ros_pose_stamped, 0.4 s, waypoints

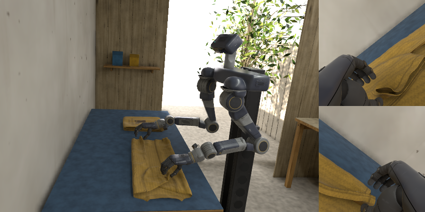R 505 -243 838, 51 0 -86, 86 0 51, 39, tips 15 20 124, 21 74 125, 4 74 125, -12 74 122, -28 76 109. L 389 259 843, 46 0 -89, -89 0 -46, 38, tips 15 -20 124, 21 -73 125, 4 -74 125, -12 -74 121, -27 -76 109. Base. Camera 619 1414 1494, -14 -96 -25, -99 12 7
right_pose: {position: {x: 0.5050, y: -0.2429, z: 0.8383}, orientation: {x: 0.681, y: 0.682, z: 0.188, w: 0.188}}
right_gripper: {position: 0.0390}
right_thumb: {thumb_x: 0.0149, thumb_y: 0.0197, thumb_z: 0.1241}
right_index: {index_x: 0.0211, index_y: 0.0736, index_z: 0.1255}
right_middle: {middle_x: 0.0037, middle_y: 0.0738, middle_z: 0.1250}
right_ring: {ring_x: -0.0124, ring_y: 0.0737, ring_z: 0.1218}
right_little: {little_x: -0.0280, little_y: 0.0755, little_z: 0.1089}
left_pose: {position: {x: 0.3885, y: 0.2587, z: 0.8435}, orientation: {x: -0.688, y: 0.686, z: -0.167, w: 0.169}}
left_gripper: {position: 0.0383}
left_thumb: {thumb_x: 0.0149, thumb_y: -0.0202, thumb_z: 0.1244}
left_index: {index_x: 0.0212, index_y: -0.0734, index_z: 0.1253}
left_middle: {middle_x: 0.0038, middle_y: -0.0736, middle_z: 0.1252}
left_ring: {ring_x: -0.0122, ring_y: -0.0739, ring_z: 0.1214}
left_little: {little_x: -0.0273, little_y: -0.0758, little_z: 0.1093}
base: {forward: 0.0000, left: 0.0000, turn_left: 0.000}

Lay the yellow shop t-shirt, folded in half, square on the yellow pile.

right_pose: {position: {x: 0.4667, y: -0.2428, z: 0.8303}, orientation: {x: 0.707, y: 0.707, z: 0.023, w: 0.020}}
right_gripper: {position: 0.0394}
right_thumb: {thumb_x: 0.0149, thumb_y: 0.0196, thumb_z: 0.1241}
right_middle: {middle_x: 0.0037, middle_y: 0.0739, middle_z: 0.1250}
right_ring: {ring_x: -0.0120, ring_y: 0.0741, ring_z: 0.1217}
right_little: {little_x: -0.0279, little_y: 0.0756, little_z: 0.1089}
left_pose: {position: {x: 0.3527, y: 0.2591, z: 0.8379}, orientation: {x: -0.709, y: 0.705, z: -0.001, w: 0.004}}
left_thumb: {thumb_x: 0.0150, thumb_y: -0.0203, thumb_z: 0.1244}
left_index: {index_x: 0.0213, index_y: -0.0742, index_z: 0.1251}
left_middle: {middle_x: 0.0038, middle_y: -0.0736, middle_z: 0.1251}
left_ring: {ring_x: -0.0123, ring_y: -0.0735, ring_z: 0.1215}
left_little: {little_x: -0.0270, little_y: -0.0756, little_z: 0.1091}
